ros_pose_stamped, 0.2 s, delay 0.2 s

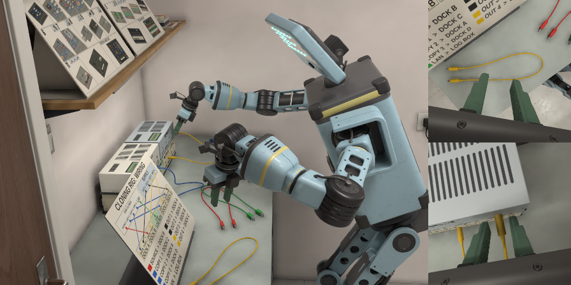R 727 -392 128, 50 -1 -87, -3 -100 -1, 28. L 440 407 224, 19 -22 -96, -75 -67 0, 33. Base. Camera 278 1650 900, 13 -92 -37, -99 -12 -5
right_pose: {position: {x: 0.7266, y: -0.3924, z: 0.1280}, orientation: {x: 0.966, y: -0.015, z: 0.257, w: 0.000}}
right_gripper: {position: 0.0284}
left_pose: {position: {x: 0.4397, y: 0.4071, z: 0.2239}, orientation: {x: 0.903, y: -0.404, z: 0.135, w: 0.061}}
left_gripper: {position: 0.0328}
base: {forward: 0.0000, left: 0.0000, turn_left: 0.000}

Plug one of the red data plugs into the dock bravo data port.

right_pose: {position: {x: 0.7068, y: -0.3923, z: 0.1515}, orientation: {x: 0.967, y: -0.004, z: 0.253, w: 0.002}}
left_pose: {position: {x: 0.4425, y: 0.3764, z: 0.2017}, orientation: {x: 0.886, y: -0.438, z: 0.133, w: 0.071}}
left_gripper: {position: 0.0298}
base: {forward: -0.0002, left: 0.0000, turn_left: 0.000}
